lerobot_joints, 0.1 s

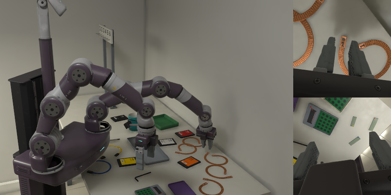R joints -25 18 9 101 0 52 25, 413 -26 221, 0 0 -100, 0 -100 0, 94. L joints 29 60 10 59 -20 42 -112, 535 517 50, 5 29 -95, 99 -13 1, 26. Torso joints 642. Base. Camera 890 -1113 923, -38 86 -34, 91 41 1
{"right_j1.pos": -24.7, "right_j2.pos": 17.6, "right_j3.pos": 9.2, "right_j4.pos": 100.8, "right_j5.pos": 0.0, "right_j6.pos": 52.5, "right_j7.pos": 24.7, "right_grip.pos": 100, "left_j1.pos": 29.5, "left_j2.pos": 60.1, "left_j3.pos": 9.6, "left_j4.pos": 59.1, "left_j5.pos": -20.4, "left_j6.pos": 42.0, "left_j7.pos": -112.5, "left_grip.pos": 28, "t1.pos": 642.3, "forward.pos": 0.0, "left.pos": 0.0, "turn_left.pos": 0.0}

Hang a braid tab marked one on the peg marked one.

{"right_j1.pos": -24.7, "right_j2.pos": 17.6, "right_j3.pos": 9.2, "right_j4.pos": 100.8, "right_j5.pos": 0.0, "right_j6.pos": 52.5, "right_j7.pos": 24.7, "right_grip.pos": 100, "left_j1.pos": 29.5, "left_j2.pos": 60.9, "left_j3.pos": 9.6, "left_j4.pos": 58.5, "left_j5.pos": -20.5, "left_j6.pos": 41.8, "left_j7.pos": -112.3, "left_grip.pos": 18, "t1.pos": 642.3, "forward.pos": 0.0, "left.pos": 0.0, "turn_left.pos": 0.0}
